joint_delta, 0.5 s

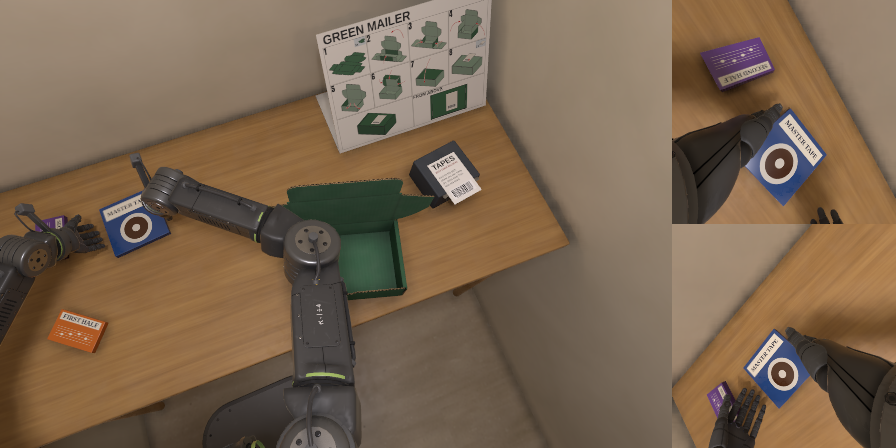R joints 69 22 -76 72 72 -54 132, 644 11 932, 18 90 -40, 34 -44 -83, 24, tips 47 87 62, 22 121 81, 4 127 89, -15 121 82, -33 103 72. L joints 60 30 -67 72 66 -53 131, 665 85 892, 34 -85 -40, -27 -50 82, 25, tips 47 -87 63, 23 -121 81, 3 -129 85, -15 -122 82, -33 -101 75. Torso joints 737. Base. Camera 157 -268 1788, 31 -12 -94, -38 -92 0

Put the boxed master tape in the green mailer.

R463409507323511559399501t500500500i500500500m500503496l500500500 L489484497476493517492499t500501500i500501501m500500501r500500500l500498497 B500500500
